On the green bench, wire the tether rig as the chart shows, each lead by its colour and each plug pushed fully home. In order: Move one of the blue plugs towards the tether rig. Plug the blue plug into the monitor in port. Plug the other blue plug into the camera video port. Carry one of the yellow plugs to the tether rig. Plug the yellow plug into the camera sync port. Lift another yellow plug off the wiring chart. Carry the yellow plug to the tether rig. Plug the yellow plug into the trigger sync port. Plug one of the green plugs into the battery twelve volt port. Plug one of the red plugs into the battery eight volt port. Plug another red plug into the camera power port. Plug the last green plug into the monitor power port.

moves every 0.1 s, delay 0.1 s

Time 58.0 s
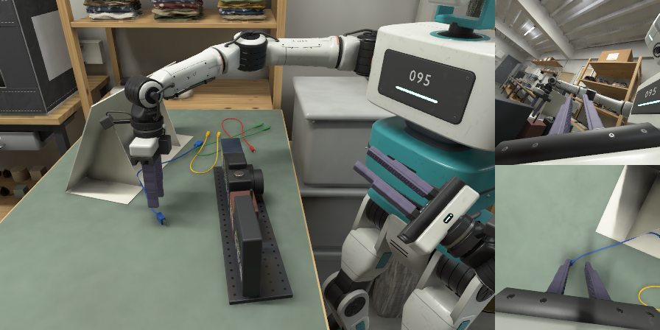C531 R446630427499600497502503600036e502554479 L552579391430461560569444545026e669624373

hold
hold
R500486498500512501500
R502472497500524501500
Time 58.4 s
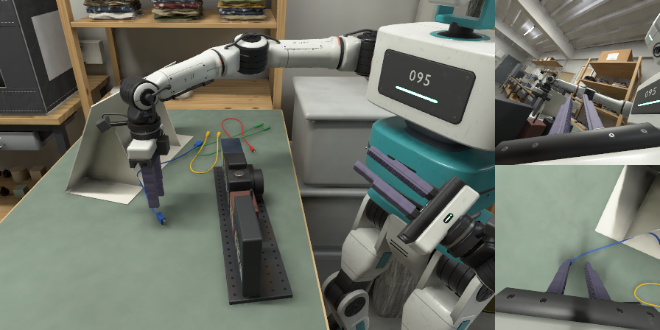C531 R446630427501600500502500600036e502554476 L552579391430461560569444545026e669624372

R504467495500529500500
R505474493500529499500
R506495491500528500500
R507516492500528500500e499503497
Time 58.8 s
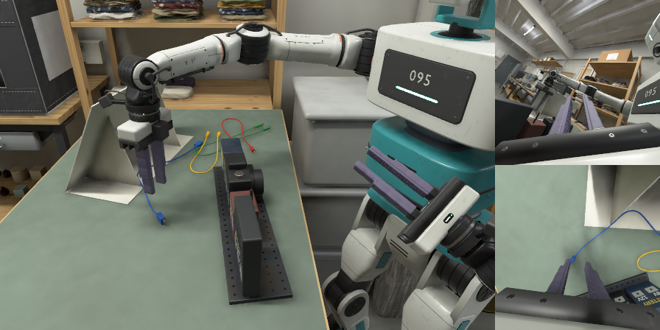C531 R447618425500600500541500591036e502548476 L552579391430461560570444545026e668624372

R506529494500529500500e499508497
R503530495500527500500
R502519497500516500500
hold
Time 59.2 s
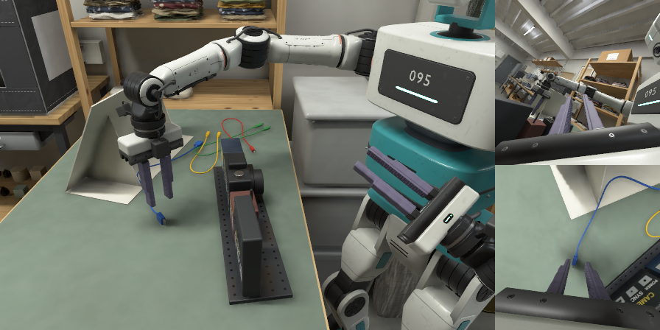C531 R450628422500600500575500566036e502550475 L552579391430461560569444545026e668624372

R500500500500501500500
hold
hold
R501510500
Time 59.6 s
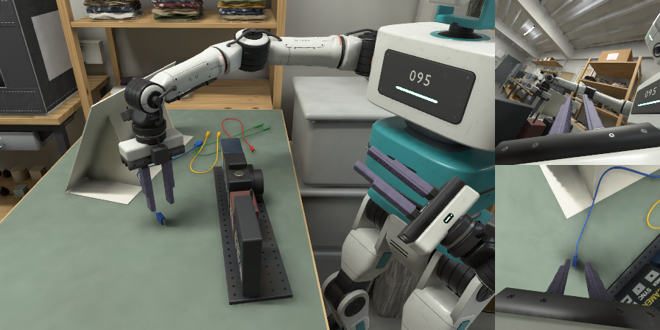C531 R450629422500600500578500562036e502551475 L552579391430461560570444545026e668624372

R502520500
R502520501
R502513501
R505503504
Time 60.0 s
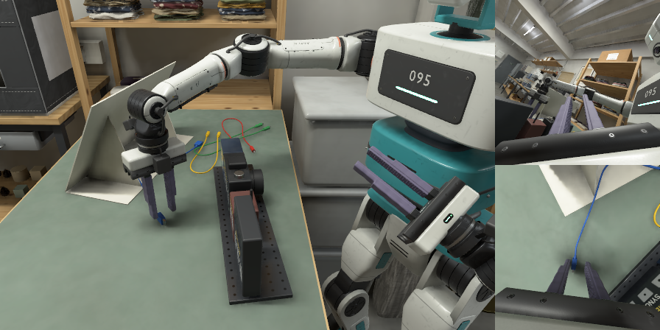C531 R450636422500600500578500562036e502554475 L552579391430461560569444545026e668624372

R508496506
R509495508
R509499508
R507503506
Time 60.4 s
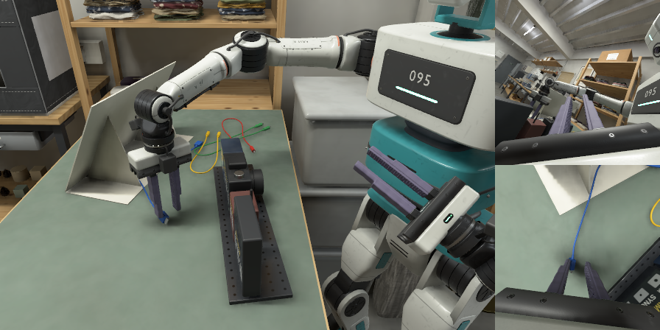C531 R453636425500600500578500562036e502553480 L552579391430461560570444545026e668624372

R505504504
R502498501
R497492497
R492491493
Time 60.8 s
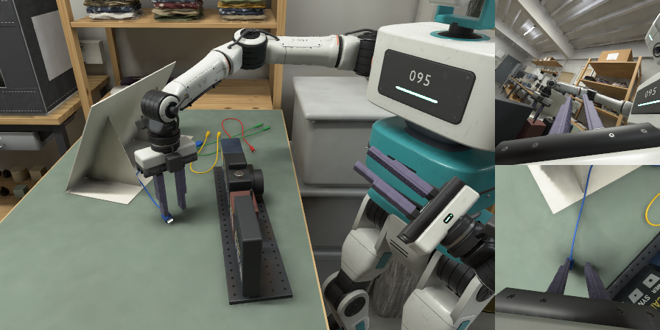C531 R456636426500600500578500562036e502552483 L552579391430461560570444545026e668624372

R490494492
R493497494
hold
hold
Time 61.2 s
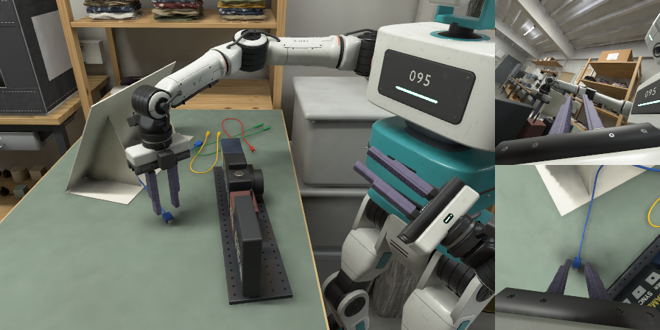C531 R452633423500600500578500562036e502552478 L552579391430461560569444545026e668624372

hold
R500509500500505500500
R500516499500510500500
R500517499500508500500
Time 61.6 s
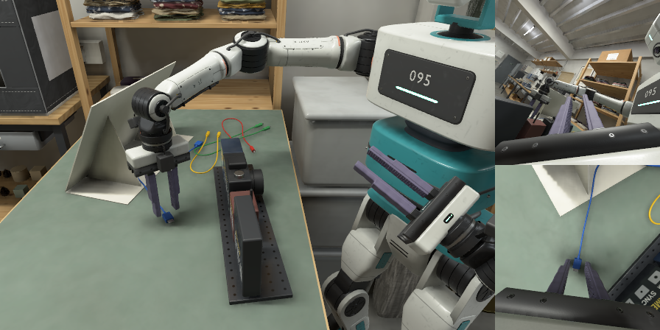C531 R452636424500600500581499558036e502553478 L552579391430461560570444545026e668624372

R500513499
R501508500
hold
hold
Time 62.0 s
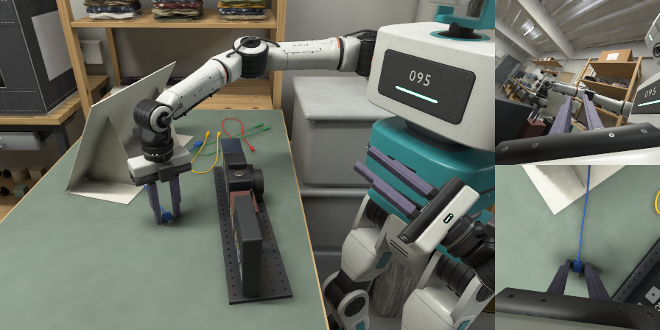C531 R452640423500600500584500554036e502556477 L552579391430461560570444545026e668624372

hold
R500500500500500500464
hold
hold
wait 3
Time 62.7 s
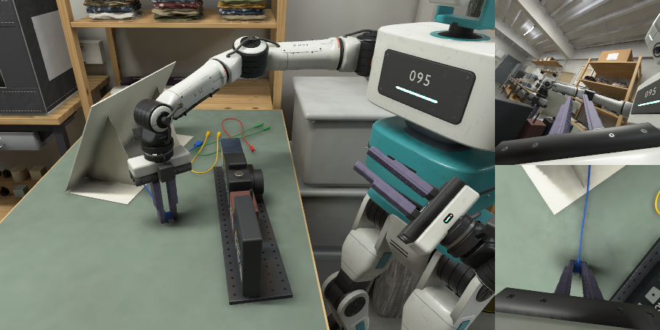C531 R452640423500600500584500554019e502556477 L552579391430461560570444545026e668624372

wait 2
R500486500
R500473499500499500500
R505471496500494500500
R512478491500487500500
